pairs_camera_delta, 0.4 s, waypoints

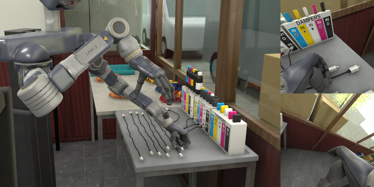R 39 14 1027, 0 96 28, 95 9 -30, 96, tips 15 -12 123, 21 106 124, 4 106 125, -13 107 122, -28 104 102. L 200 273 1573, 7 99 -10, -98 5 -20, 0, tips 17 -36 106, 19 -54 108, 7 -44 74, -10 -40 66, -21 -39 59. Base. Camera 692, 0 -96 -28

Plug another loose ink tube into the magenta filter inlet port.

R: rotation rx=+0.0 ry=+0.0 rz=+0.1 | L: position x=+1 y=-5 z=-1 grip=+1 thumb thumb_x=+4 thumb_y=-22 thumb_z=-15 index index_x=+5 index_y=+20 index_z=-15 middle middle_x=+0 middle_y=+0 middle_z=-6 ring ring_x=+0 ring_y=+0 ring_z=-5 little little_x=+1 little_y=+0 little_z=-3 | base forward=+0 left=+0 turn_left=+0.0
